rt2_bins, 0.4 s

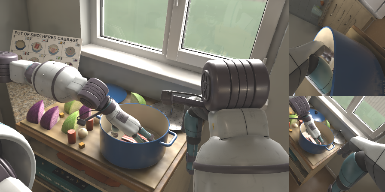R 450 -453 295, 1 0 -100, 92 39 1, 119, tips 21 -14 152, 30 130 154, 6 130 154. L 638 -190 60, 44 -1 -90, -4 100 -3, 119, tips 22 17 150, 30 -133 152, 5 -133 153. Base. Camera -23 -551 672, 79 39 -48, 48 -87 9

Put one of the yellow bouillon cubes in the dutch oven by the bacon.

0 128 128 128 128 128 128 0 128 128 128 128 128 128 128 128 128 128 128 136 128 128 128 0 128 128 128 128 128 128 128 128 128 128 128 128
